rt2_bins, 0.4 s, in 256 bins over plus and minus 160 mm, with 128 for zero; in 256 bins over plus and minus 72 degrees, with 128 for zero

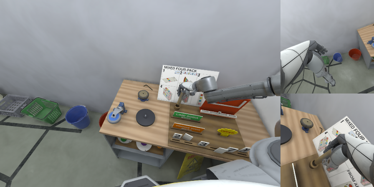R 596 -421 981, 0 0 -100, 97 25 0, 19, tips 15 31 134, 26 66 136, 7 66 136, -11 60 131. L 419 528 1415, 0 0 -100, -100 0 0, 104, tips 9 10 133, 25 -112 135, 7 -113 135, -11 -113 131. Base. Head -12 48. Camera 132 -16 1609, 65 -14 -75, -21 -98 0

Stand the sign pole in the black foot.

0 128 128 128 128 128 128 246 128 128 128 128 128 128 128 128 128 128 128 128 128 128 128 128 128 128 0 128 128 128 128 128 128 128 128 128 128 128 128 128 128 128 128 128
